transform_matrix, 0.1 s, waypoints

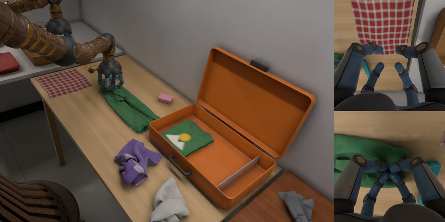R 669 213 18, 0 -7 -100, 69 72 -5, 14, tips 0 -20 171, 15 0 169, 0 14 169, -13 0 168. L 507 464 189, 0 0 -100, -72 70 0, 50, tips 0 35 179, 35 0 179, 0 -34 179, -34 0 179. Base. Camera 101 -931 850, 52 59 -61, 79 -61 8
right matrix: -0.721 0.693 0.004 0.669 0.691 0.720 -0.068 0.213 -0.050 -0.046 -0.998 0.018; gripper: 0.014; thumb: 0.000 -0.020 0.171; index: 0.015 0.000 0.169; middle: 0.000 0.014 0.169; ring: -0.013 0.000 0.168
left matrix: -0.697 -0.717 -0.003 0.507 -0.717 0.697 0.003 0.464 0.000 0.004 -1.000 0.189; gripper: 0.050; thumb: 0.000 0.035 0.179; index: 0.035 0.000 0.179; middle: 0.000 -0.034 0.179; ring: -0.034 0.000 0.179
base: 0.000 0.000 0.000

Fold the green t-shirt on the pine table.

right matrix: -0.721 0.693 0.000 0.668 0.691 0.720 -0.064 0.212 -0.044 -0.046 -0.998 0.017; gripper: 0.000; thumb: 0.000 -0.013 0.169; index: 0.006 0.000 0.166; middle: 0.000 0.005 0.165; ring: -0.004 0.000 0.165
left matrix: -0.696 -0.718 -0.003 0.506 -0.718 0.696 0.003 0.464 0.000 0.004 -1.000 0.189; thumb: 0.000 0.034 0.179; index: 0.034 0.000 0.179
